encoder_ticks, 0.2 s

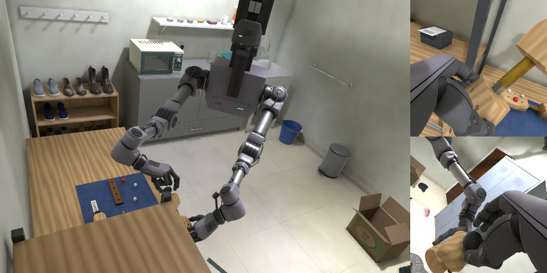R joints 69 7 39 70 -105 -91, 671 -144 417, 13 47 -88, -23 87 43, 42, tips 15 18 125, 23 74 126, 5 74 125, -11 40 66, -27 38 60. L joints 51 -13 39 43 -57 -3, 694 -48 253, -19 -74 -65, -97 25 0, 72, tips 13 -6 124, 25 -92 128, 5 -93 126, -15 -91 122, -31 -62 109. Torso joints 626. Base. Camera 1465 23 1200, -84 -7 -54, -20 96 18
2830,2129,2496,2842,852,1015,42,15,18,125,23,74,126,5,74,125,-11,40,66,-27,38,60,2630,1905,2494,2543,1397,2015,72,13,-6,124,25,-92,128,5,-93,126,-15,-91,122,-31,-62,109,626,0,0,2048

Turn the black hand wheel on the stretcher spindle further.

2833,2129,2490,2839,854,1012,38,14,19,125,22,70,126,5,71,125,-11,40,66,-27,38,59,2632,1906,2493,2544,1397,2014,58,17,-41,119,24,-80,130,5,-81,125,-15,-88,122,-31,-62,109,626,0,0,2048
